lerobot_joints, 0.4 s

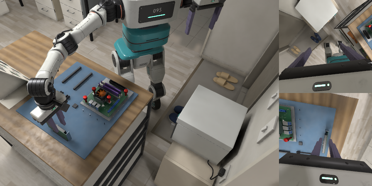R joints 81 56 -56 40 -114 103 -56, 507 -606 103, 0 0 -100, 58 -81 0, 30. L joints 129 36 -86 103 128 -107 74, 347 136 327, 0 0 -100, 0 -100 0, 128. Torso joints 357. Base. Camera 1029 -497 903, -56 28 -78, 38 92 6
{"right_j1.pos": 81.5, "right_j2.pos": 55.7, "right_j3.pos": -56.4, "right_j4.pos": 39.6, "right_j5.pos": -113.8, "right_j6.pos": 102.8, "right_j7.pos": -55.7, "right_grip.pos": 23, "left_j1.pos": 128.7, "left_j2.pos": 35.6, "left_j3.pos": -86.2, "left_j4.pos": 103.1, "left_j5.pos": 128.0, "left_j6.pos": -106.8, "left_j7.pos": 74.4, "left_grip.pos": 100, "t1.pos": 356.7, "forward.pos": 0.0, "left.pos": 0.0, "turn_left.pos": 0.0}

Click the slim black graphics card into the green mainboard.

{"right_j1.pos": 80.8, "right_j2.pos": 56.1, "right_j3.pos": -56.4, "right_j4.pos": 40.5, "right_j5.pos": -113.7, "right_j6.pos": 102.2, "right_j7.pos": -55.2, "right_grip.pos": 23, "left_j1.pos": 128.7, "left_j2.pos": 35.5, "left_j3.pos": -86.2, "left_j4.pos": 103.0, "left_j5.pos": 128.0, "left_j6.pos": -106.8, "left_j7.pos": 74.4, "left_grip.pos": 100, "t1.pos": 356.7, "forward.pos": 0.0, "left.pos": 0.0, "turn_left.pos": 0.0}
